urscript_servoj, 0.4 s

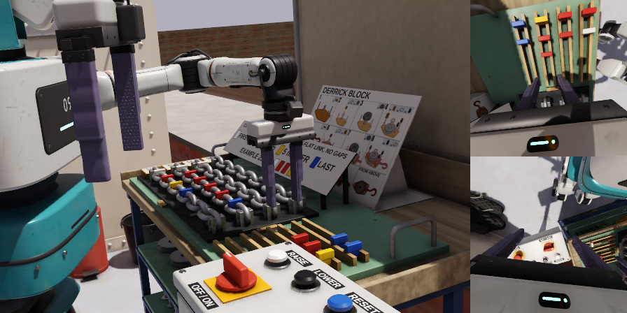R joints 144 57 -100 120 -47 106 -114, 290 -235 329, 0 0 -100, 0 100 0, 128. L joints 93 46 -90 98 -87 92 -10, 477 228 111, -1 0 -100, -88 -47 0, 48. Torso joints 371. Base. Camera 470 -797 454, -8 97 -24, 99 7 -8
servoj([2.5103, 0.9955, -1.7460, 2.0922, -0.8134, 1.8452, -1.9816]) # right
rq_move(0) # right
servoj([1.6305, 0.8074, -1.5757, 1.7161, -1.5206, 1.6092, -0.1728]) # left
rq_move(160) # left
set_torso([0.371])
set_base([0.000, 0.000, 0.0000])

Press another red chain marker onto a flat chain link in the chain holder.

servoj([2.5107, 0.9950, -1.7455, 2.0924, -0.8122, 1.8446, -1.9807]) # right
servoj([1.5851, 0.6327, -1.5853, 1.5861, -1.5583, 1.5636, -0.1303]) # left
set_base([0.000, 0.000, -0.0003])
